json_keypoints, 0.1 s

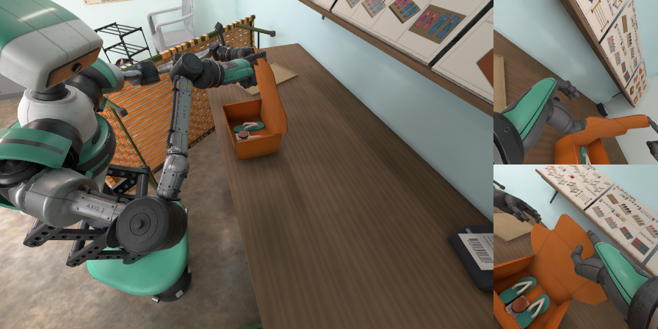R 602 -3 1024, 42 21 -88, 79 39 47, 0, tips 39 83 86, 27 151 86, 5 40 64, -10 37 58, -21 38 54. L 693 254 988, 15 -99 -3, -99 -15 0, 50, tips 15 -15 124, 23 -79 125, 7 -80 125, -10 -40 66, -21 -39 59. Base. Camera 477 -595 1369, 12 65 -75, 97 -23 -4
{"right": {"points": [552.1, -27.6, 1130.1, 594.3, -6.8, 1019.3, 610.2, 1.1, 1028.6], "thumb": [38.6, 83.4, 85.8], "index": [27.4, 151.1, 86.1], "middle": [5.2, 39.9, 63.8], "ring": [-10.0, 37.4, 58.2], "little": [-21.2, 37.9, 54.3]}, "left": {"points": [674.8, 372.6, 991.7, 658.7, 248.7, 988.0, 727.8, 259.5, 987.8], "thumb": [14.8, -14.6, 124.2], "index": [23.5, -79.3, 125.5], "middle": [6.7, -79.5, 125.3], "ring": [-9.6, -40.3, 65.6], "little": [-21.5, -38.7, 59.2]}, "base": [0.0, 0.0, 0.000]}

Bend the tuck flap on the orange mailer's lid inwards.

{"right": {"points": [547.5, -25.5, 1104.1, 585.6, -7.0, 991.3, 602.1, 1.2, 1000.1], "thumb": [38.8, 83.3, 85.7], "index": [27.9, 140.1, 100.6], "middle": [5.3, 39.4, 64.3], "ring": [-10.1, 36.8, 58.8], "little": [-20.8, 38.0, 54.1]}, "left": {"points": [676.3, 372.4, 990.3, 660.1, 248.5, 987.0, 729.5, 259.3, 986.4], "thumb": [14.9, -14.3, 124.3], "index": [23.4, -79.5, 125.5], "middle": [6.8, -79.7, 125.3], "little": [-21.3, -38.6, 59.0]}}
